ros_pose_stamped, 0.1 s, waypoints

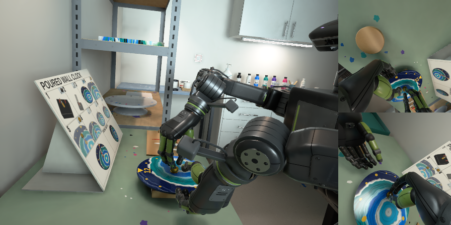R 499 49 912, 0 -2 -100, 89 46 -1, 9, tips 15 35 125, 23 58 125, 6 59 126, -10 40 66, -21 39 59. L 496 168 926, 24 -94 -25, -10 -28 95, 35, tips 15 -23 124, 21 -72 125, 4 -74 126, -12 -76 122, -27 -80 110. Base. Camera 589 604 1181, -11 -97 -24, -99 9 9
right_pose: {position: {x: 0.4993, y: 0.0487, z: 0.9115}, orientation: {x: 0.521, y: 0.853, z: -0.010, w: 0.003}}
right_gripper: {position: 0.0086}
right_thumb: {thumb_x: 0.0152, thumb_y: 0.0350, thumb_z: 0.1246}
right_index: {index_x: 0.0234, index_y: 0.0585, index_z: 0.1254}
right_middle: {middle_x: 0.0062, middle_y: 0.0588, middle_z: 0.1256}
right_ring: {ring_x: -0.0099, ring_y: 0.0398, ring_z: 0.0662}
right_little: {little_x: -0.0214, little_y: 0.0392, little_z: 0.0594}
left_pose: {position: {x: 0.4957, y: 0.1685, z: 0.9262}, orientation: {x: 0.790, y: 0.034, z: 0.129, w: 0.599}}
left_gripper: {position: 0.0352}
left_thumb: {thumb_x: 0.0151, thumb_y: -0.0229, thumb_z: 0.1240}
left_index: {index_x: 0.0208, index_y: -0.0724, index_z: 0.1251}
left_middle: {middle_x: 0.0041, middle_y: -0.0738, middle_z: 0.1255}
left_ring: {ring_x: -0.0121, ring_y: -0.0759, ring_z: 0.1217}
left_little: {little_x: -0.0273, little_y: -0.0799, little_z: 0.1096}
base: {forward: 0.0000, left: 0.0000, turn_left: 0.000}

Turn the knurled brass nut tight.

right_pose: {position: {x: 0.4993, y: 0.0487, z: 0.9095}, orientation: {x: 0.179, y: 0.984, z: -0.005, w: -0.001}}
right_gripper: {position: 0.0087}
right_thumb: {thumb_x: 0.0152, thumb_y: 0.0354, thumb_z: 0.1246}
right_index: {index_x: 0.0233, index_y: 0.0582, index_z: 0.1257}
right_middle: {middle_x: 0.0069, middle_y: 0.0582, middle_z: 0.1254}
right_ring: {ring_x: -0.0099, ring_y: 0.0399, ring_z: 0.0663}
right_little: {little_x: -0.0209, little_y: 0.0392, little_z: 0.0589}
left_pose: {position: {x: 0.4953, y: 0.1684, z: 0.9263}, orientation: {x: 0.790, y: 0.034, z: 0.129, w: 0.598}}
left_gripper: {position: 0.0350}
left_thumb: {thumb_x: 0.0149, thumb_y: -0.0228, thumb_z: 0.1241}
left_index: {index_x: 0.0209, index_y: -0.0723, index_z: 0.1251}
left_middle: {middle_x: 0.0041, middle_y: -0.0737, middle_z: 0.1259}
left_little: {little_x: -0.0273, little_y: -0.0800, little_z: 0.1095}
base: {forward: 0.0000, left: 0.0001, turn_left: 0.000}
